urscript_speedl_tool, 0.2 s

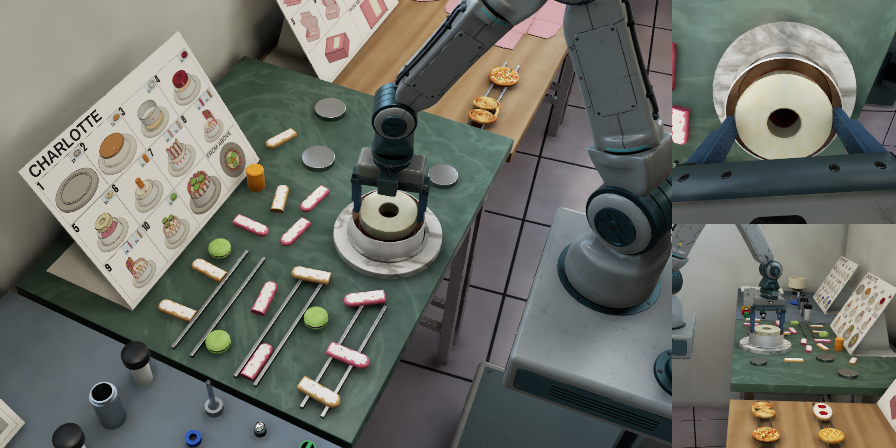R 88 989 939, 0 100 0, 98 0 -22, 103. Base. Camera 1065, 0 74 67, 100 1 0

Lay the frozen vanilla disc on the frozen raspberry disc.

speedl(in_tool([-0.001, 0.000, 0.003, 0.00, 0.00, 0.00]), a=5)
rq_move(22)
set_base([0.000, 0.000, 0.00])
